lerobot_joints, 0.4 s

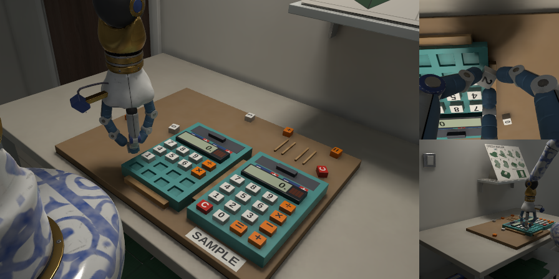R joints -37 18 -17 136 14 26 -50, 361 121 882, 3 3 -100, 53 85 4, 20, tips 0 -18 147, 16 9 147, -16 9 146. Torso joints 534. Base. Camera 17 -328 1252, 66 51 -55, 64 -77 5
{"j1.pos": -36.6, "j2.pos": 17.9, "j3.pos": -16.9, "j4.pos": 135.7, "j5.pos": 14.4, "j6.pos": 25.6, "j7.pos": -50.2, "grip.pos": 14, "thumb_x.pos": 0.0, "thumb_y.pos": -17.9, "thumb_z.pos": 146.6, "index_x.pos": 15.8, "index_y.pos": 9.3, "index_z.pos": 146.7, "middle_x.pos": -15.7, "middle_y.pos": 9.3, "middle_z.pos": 146.0, "t1.pos": 534.0, "forward.pos": 0.0, "left.pos": 0.0, "turn_left.pos": 0.0}

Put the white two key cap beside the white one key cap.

{"j1.pos": -35.0, "j2.pos": 17.7, "j3.pos": -24.4, "j4.pos": 137.6, "j5.pos": 24.1, "j6.pos": 23.8, "j7.pos": -27.4, "grip.pos": 4, "thumb_x.pos": 0.0, "thumb_y.pos": -11.0, "thumb_z.pos": 143.4, "index_x.pos": 6.9, "index_y.pos": 3.4, "index_z.pos": 142.7, "middle_x.pos": -8.8, "middle_y.pos": 5.3, "middle_z.pos": 143.0, "t1.pos": 534.0, "forward.pos": -0.1, "left.pos": 0.1, "turn_left.pos": 0.0}
